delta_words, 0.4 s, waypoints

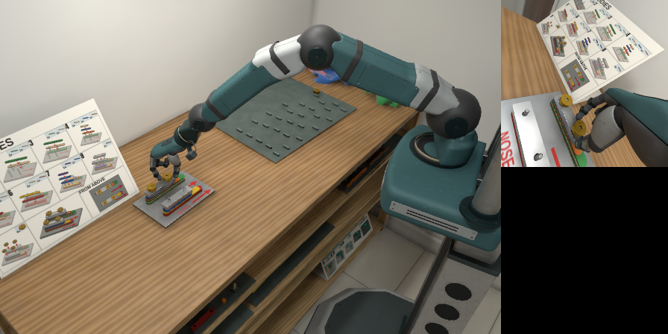R -218 857 985, 1 100 0, -98 1 20, 15, tips 4 26 125, 26 66 126, 7 45 70. Base. Camera 924, 2 64 77, 100 -3 0

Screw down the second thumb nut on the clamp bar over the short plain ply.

R right 0 tipaway 0 close 15t505519498i497481495m500500499 B500500500
